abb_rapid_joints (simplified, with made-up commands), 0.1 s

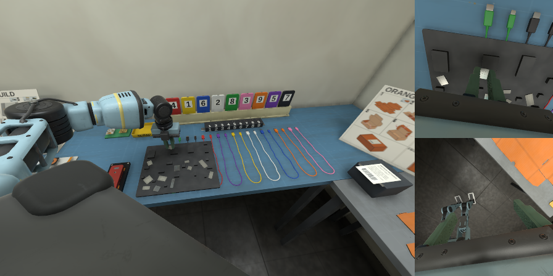R joints 21 117 14 124 120 -86 36, 335 -384 1141, 0 0 -100, 0 -100 0, 110. L joints 97 63 -91 89 84 -77 57, 500 428 874, 1 0 -100, 51 -86 0, 16. Torso joints 459. Base. Head 29 43. Camera 153 40 1381, 64 35 -68, 48 -88 0
T_ROB_R: MoveAbsJ [20.9,117.1,13.7,124.4,120.2,-86.0,36.3], v10, fine, tool0;
T_ROB_R: g_MoveTo 110.0;
T_ROB_L: MoveAbsJ [96.5,62.7,-91.2,88.6,83.7,-76.5,57.2], v10, fine, tool0;
T_ROB_L: g_MoveTo 15.6;
Set_torso [459.4];
Set_base [0.0,0.0,0.0];
Set_head [28.6,43.0];

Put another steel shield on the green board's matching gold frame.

T_ROB_L: MoveAbsJ [95.0,70.5,-90.4,93.3,83.9,-75.9,63.7], v400, fine, tool0;
T_ROB_L: g_MoveTo 11.6;
Set_base [-0.1,0.1,0.0];
